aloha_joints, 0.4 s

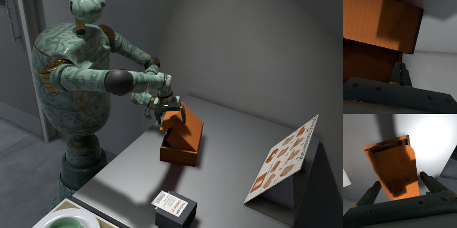R joints 111 23 -118 104 106 -66 8, 484 -61 166, 23 13 -96, -97 0 -23, 106. L joints 59 29 -98 116 12 -109 133, 494 84 118, 96 0 -29, -1 100 -1, 2. Torso joints 384. Base. Camera 675 -1262 980, -13 83 -54, 98 20 6
[1.031, 0.505, -1.704, 2.023, 0.218, -1.905, 2.321, 0.02, 1.945, 0.395, -2.051, 1.808, 1.851, -1.153, 0.145, 0.96, 0.384, 0.000, 0.000, 0.000]

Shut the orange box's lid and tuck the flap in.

[1.031, 0.506, -1.699, 2.026, 0.226, -1.903, 2.319, 0.14, 1.889, 0.371, -2.014, 1.631, 2.102, -1.242, -0.049, 0.96, 0.384, 0.000, 0.000, 0.000]
